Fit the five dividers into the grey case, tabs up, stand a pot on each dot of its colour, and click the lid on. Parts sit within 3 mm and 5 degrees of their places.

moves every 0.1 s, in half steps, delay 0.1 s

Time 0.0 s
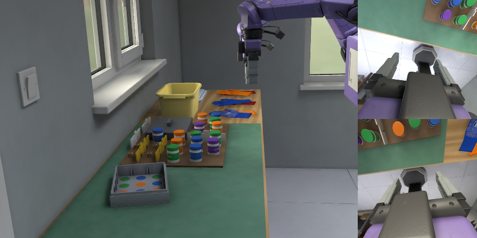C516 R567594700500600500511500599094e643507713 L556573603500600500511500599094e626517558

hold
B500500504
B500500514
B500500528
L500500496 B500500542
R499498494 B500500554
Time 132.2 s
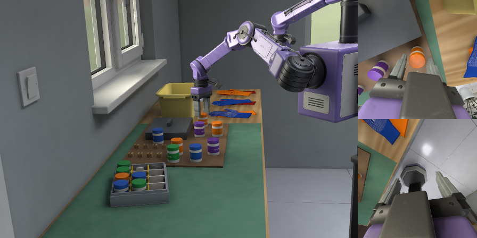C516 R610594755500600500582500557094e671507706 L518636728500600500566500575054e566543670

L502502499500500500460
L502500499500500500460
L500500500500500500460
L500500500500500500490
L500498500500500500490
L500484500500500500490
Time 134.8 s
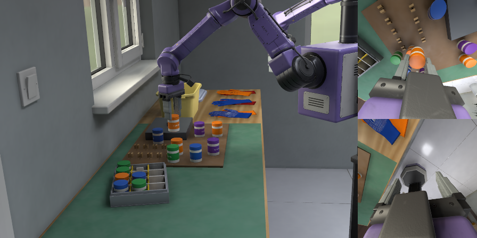C516 R610594755500600500582500557094e671507706 L486615648500600501566499575042e555512633

L446500353
L445500354498498501500
L445500354
L445500354
L446500353
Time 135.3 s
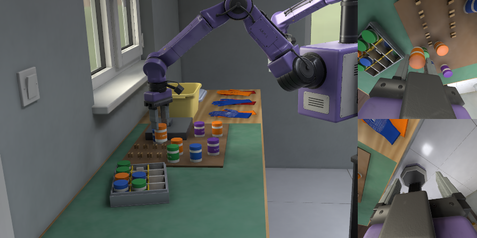C516 R610594755500600500582500557094e671507706 L475615619500600501566500575042e546514618

L446502353
L447504354
L446508357
L450514364
L458522391
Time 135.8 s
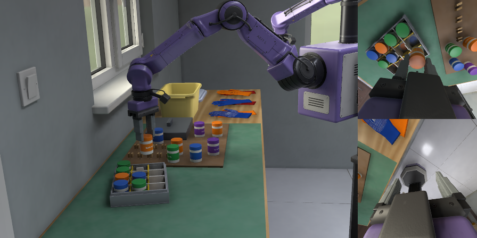C516 R610594755500600500582500557094e671507706 L465616592500600501566499575042e538520604

L471526423
L484520457
hold
hold
hold
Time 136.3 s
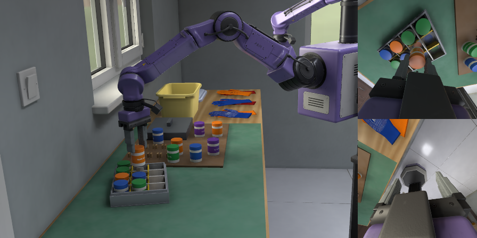C516 R610594755500600500582500557094e671507706 L460620579500600500566500575042e533527596

L500500500
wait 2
L503512501500496500500
L504524503500494500500
L504546503
L503562501
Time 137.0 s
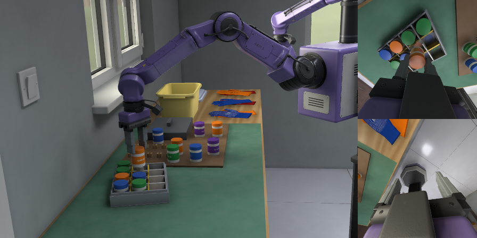C516 R610594755500600500582500557094e671507706 L460621579500600500565500576042e533528596

L502576499
L500576500
L500564500
L500546500500498500510
L502526499500498500508
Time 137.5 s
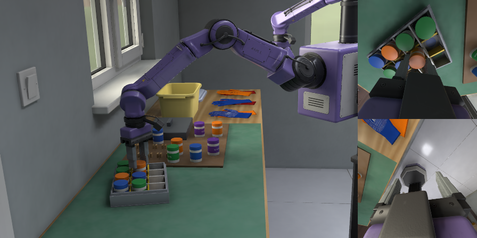C516 R610594755500600500582500557094e671507706 L460634579500600500564500577042e529534595

L500508500
L502486499
L501466506
L505450538e517464530
L506444577500502500504e519456549
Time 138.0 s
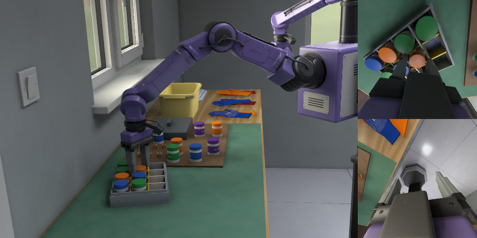C516 R610594755500600500582500557094e671507706 L460635579500600500563500578050e529535595

L510454617e521456566
L513468641500502500500e518462574
L515484650500502500500e516474579
L515492655
L516498657502502499500
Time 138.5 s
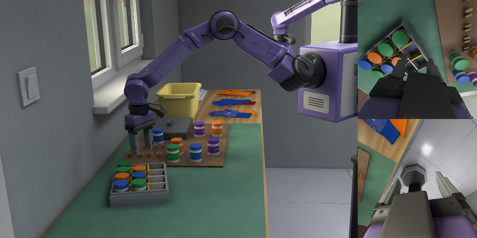C516 R610594755500600500582500557094e671507706 L462627599500600500564501577054e532527607

L517498659502502499500
L517500659
L516500657500504500500
L514500658
L514500658
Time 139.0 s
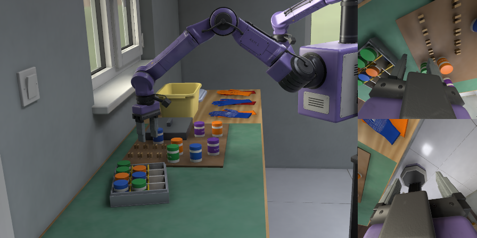C516 R610594755500600500582500557094e671507706 L465627630500600500565500576054e535526622

L514500658502502499500
L516502657502502499500
L515504655
L514506649
L513510623
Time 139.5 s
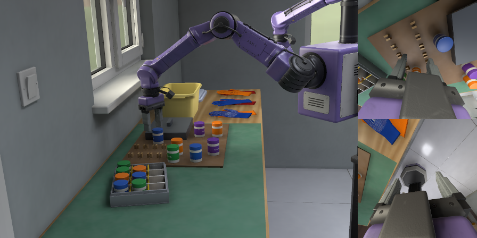C516 R610594755500600500582500557094e671507706 L468627660500600500566500575054e537531637

L511512590
L506510555
hold
hold
hold
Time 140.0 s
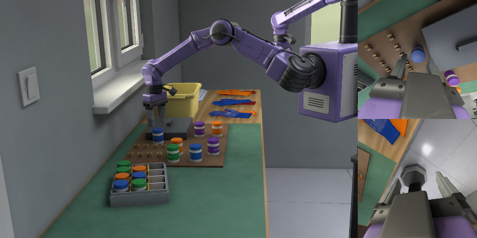C516 R610594755500600500582500557094e671507706 L470629677500600500566500575054e538537645

hold
L500500500500502500500
hold
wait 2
L501506497
L503514496
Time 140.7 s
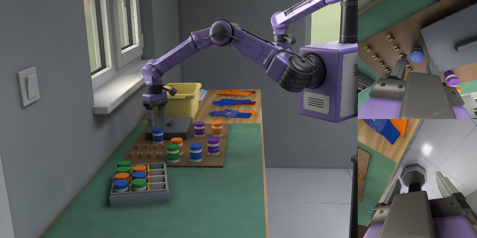C516 R610594755500600500582500557094e671507706 L470629678500600500567500575054e538537645

L503526496
L504534498
L502534499
L502528499
hold
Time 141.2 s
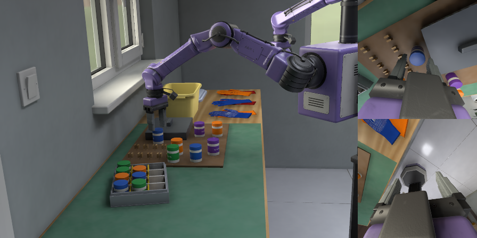C516 R610594755500600500582500557094e671507706 L470634677500600500567500575054e537539645

L500508500
hold
L500502500500500500460
L500500500500500500460
L500500500500500500460
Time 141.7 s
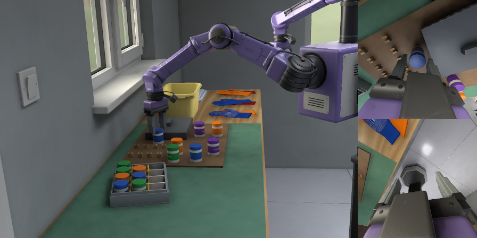C516 R610594755500600500582500557094e671507706 L470636677500600500567500575043e537540646

L500500500500500500490
L500498500500500500490
L500486500500500500490
L501466497
L500432491
L498404479e520446481
L495398444e521436465
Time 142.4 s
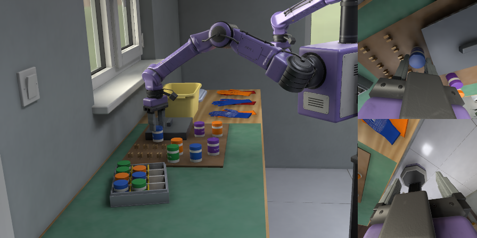C516 R610594755500600500582500557094e671507706 L470632677500600500567500574042e538538645

L492410410e517434452
L488436379
L486458360499498498500
L483478350
L484490348
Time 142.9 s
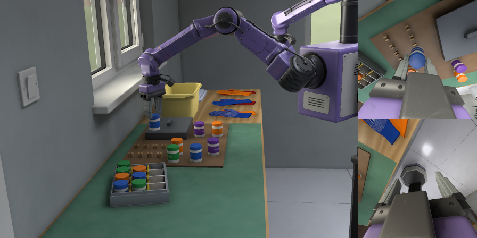C516 R610594755500600500582500557094e671507706 L468616661500600500567500575042e540526635

L484496348
L485500350
L486500347
L484500348
L486502347500498500500
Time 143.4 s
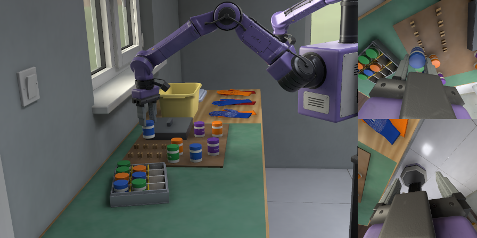C516 R610594755500600500582500557094e671507706 L464615631500600500566500575042e538521621

L484504348
L486510351
L486514360
L488522388
L493524421
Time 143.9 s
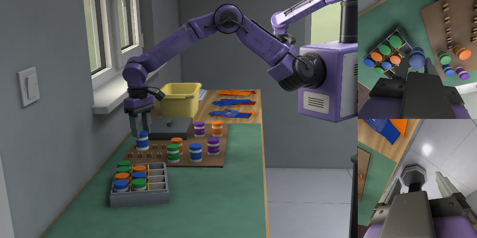C516 R610594755500600500582500557094e671507706 L461616602501600501566499575042e536523606

L496520455
L499512480498500501500
hold
hold
hold
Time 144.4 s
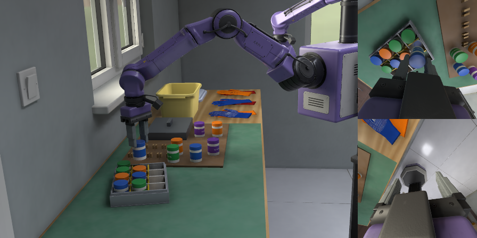C516 R610594755500600500582500557094e671507706 L460620592500600500566500575042e534526601

L500498500
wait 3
L500510500
L498526501
L496546502500502500500
L496562502
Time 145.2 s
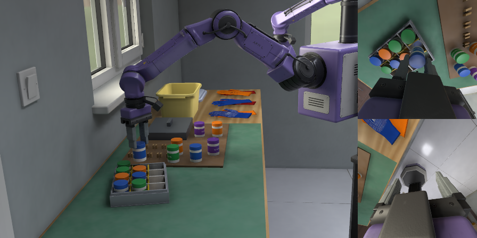C516 R610594755500600500582500557094e671507706 L460622592500600500566500575042e533526601

L498574501
L500576500
L502562499
L501544502501500502510
L501524502501500502508
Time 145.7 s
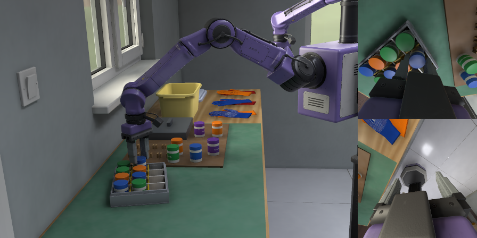C516 R610594755500600500582500557094e671507706 L459635592501600500566500575042e529533600

L501512502
hold
L502500499
L502484499
L504466505
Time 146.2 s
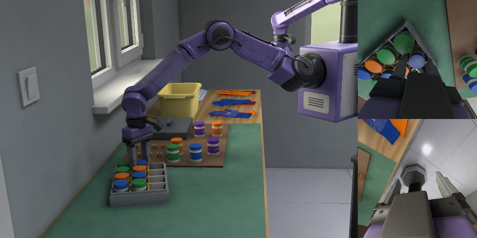C516 R610594755500600500582500557094e671507706 L459637592500600500566500575050e528534600

L522448532
L544442563500500500504
L568452594e549428561
L581468612
L590484621
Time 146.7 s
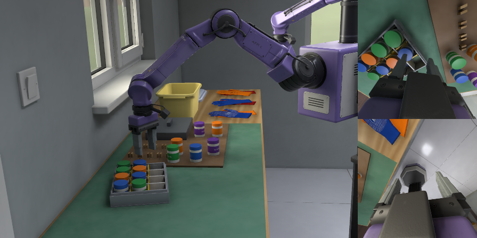C516 R610594755500600500582500557094e671507706 L466628602499600500566500575054e533526604

L592494626
L593498628
L593500628
L595500627
L595500627
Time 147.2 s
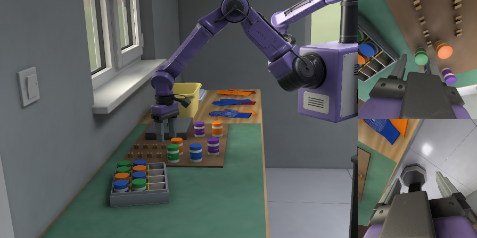C516 R610594755500600500582500557094e671507706 L483627626499600500566500575054e544515618

L595500627
L593500628
L593500628
L593500628
L593500628
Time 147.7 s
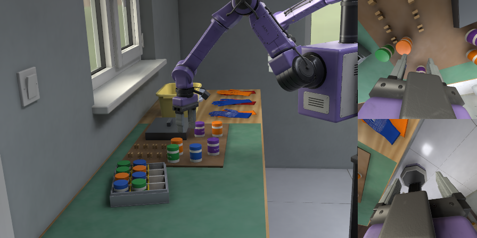C516 R610594755500600500582500557094e671507706 L502627650499600500566501575054e556511631

L593500628
L595502627e564506564
L595502627
L592504626
L587506620
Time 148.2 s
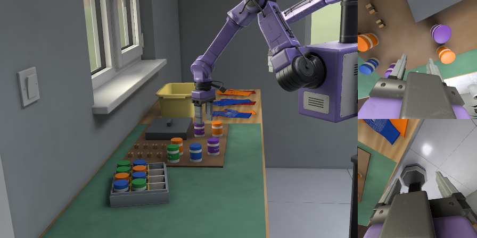C516 R610594755500600500582500557094e671507706 L520627675499600500566501575054e568511644

L572510598
L554512574
L533510544
hold
hold
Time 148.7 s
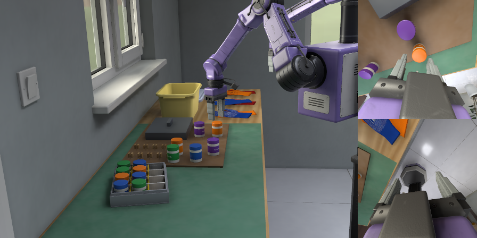C516 R610594755500600500582500557094e671507706 L532629691500600500566501575054e577514652

hold
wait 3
L498508501
L498518501
L499532503
L499542503
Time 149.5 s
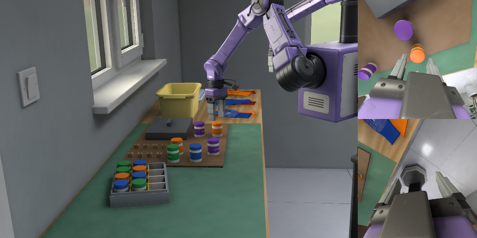C516 R610594755500600500582500557094e671507706 L532630691500600500566500575054e576515653

L501540502
L501532502
L500518500
hold
hold
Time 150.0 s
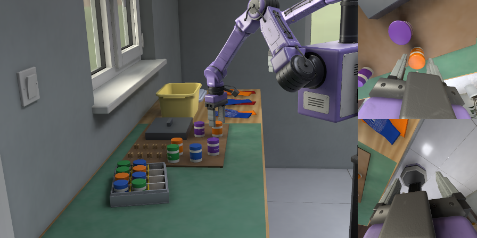C516 R610594755500600500582500557094e671507706 L532637692500600500566500575054e573518656

L500500500500502500460
L500500500500500500460
L500500500500500500460
L500500500500500500490
L500498500500500500490
L500484500500500500490
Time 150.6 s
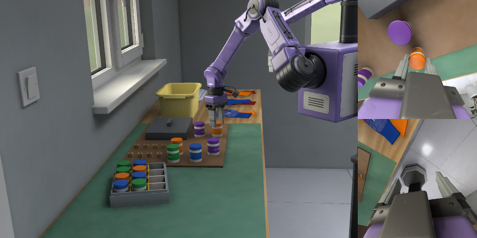C516 R610594755500600500582500557094e671507706 L532637692500600500566500575042e573518656

L499464498
L497430490500498500500
L493404477500496500500
L480400445500492500500e531448440
L466412412499490498500e521450434
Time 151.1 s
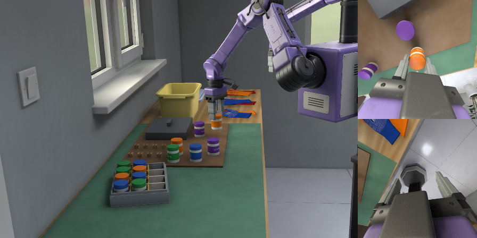C516 R610594755500600500582500557094e671507706 L531626690500600500566500576042e576514652

L454438382499488498500e504456431
L448462365499486498500
L444480356497484499500
L445492354498484501500
L444498352498484501500
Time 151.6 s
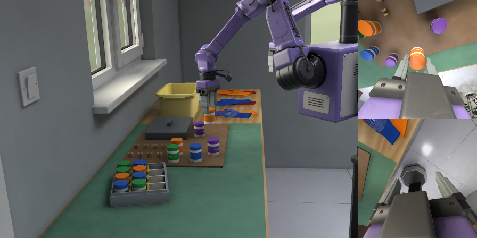C516 R610594755500600500582500557094e671507706 L522616667500600501559499581042e577505638

L444500352498484501500
L444500352498484501500
L444502352498482501500
L444502352497482499500e463502460
L445502349497482499500e463508483
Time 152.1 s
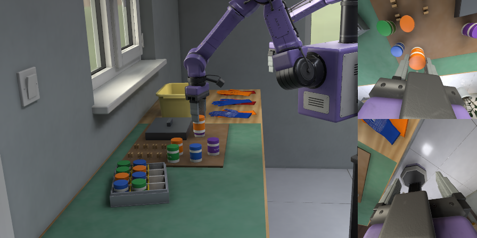C516 R610594755500600500582500557094e671507706 L510616640500600501550499587042e570503626

L443502350498482501500e461514492
L443502350498482501500e454518498
L441500351498482501500e447520483
L441500351498484501500e441522471
L441500351498484501500e438526468
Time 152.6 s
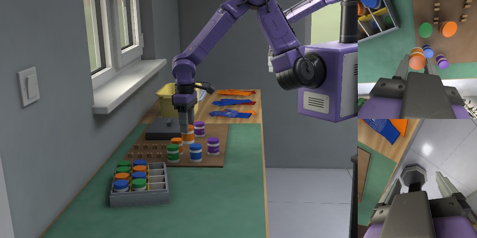C516 R610594755500600500582500557094e671507706 L499616612501600501539499592042e562505622

L443500350498484501500e434530461
L443500350498484501500e436534451
L443500350498484501500e435538440
L442502348496484502500e434546446
L442504348496484502500e434552441
